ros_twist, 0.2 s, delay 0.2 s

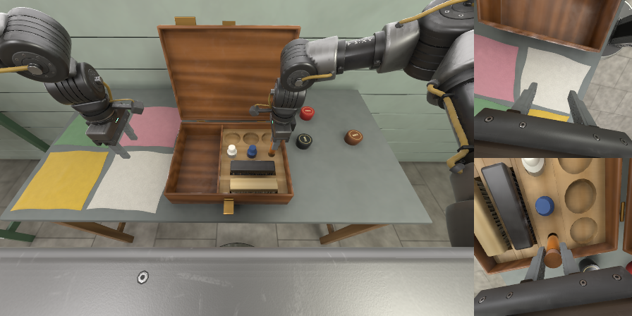R 510 -133 129, 0 0 -100, 100 0 0, 27. L 441 324 204, 1 0 -100, -100 1 -1, 58. Base. Head 0 57. Camera 120 0 634, 54 0 -84, 0 -100 0

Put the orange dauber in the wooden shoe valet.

right_twist: {linear: {x: -0.003, y: -0.001, z: -0.038}, angular: {x: 0.00, y: 0.00, z: 0.00}}
right_gripper: {position: 0.021}
left_twist: {linear: {x: 0.000, y: 0.000, z: 0.000}, angular: {x: 0.00, y: 0.00, z: 0.00}}
left_gripper: {position: 0.058}
cmd_vel: {linear: {x: 0.000, y: 0.000}, angular: {z: 0.00}}
head: {pan: 0.00, tilt: 0.00}
